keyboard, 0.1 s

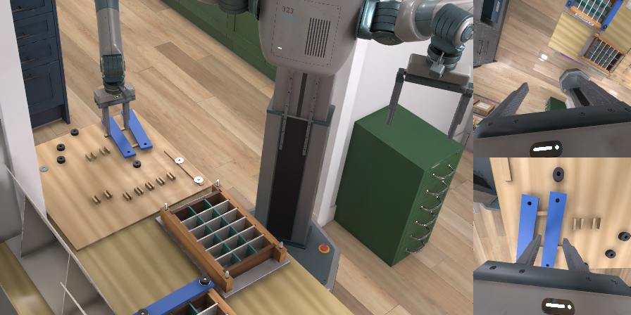R -318 1401 1771, 1 100 0, -88 1 -48, 56. L 486 866 1170, 0 100 0, -96 0 28, 128. Base. Camera 2320, 5 65 76, 100 -7 0

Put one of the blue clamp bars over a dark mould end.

R> f2
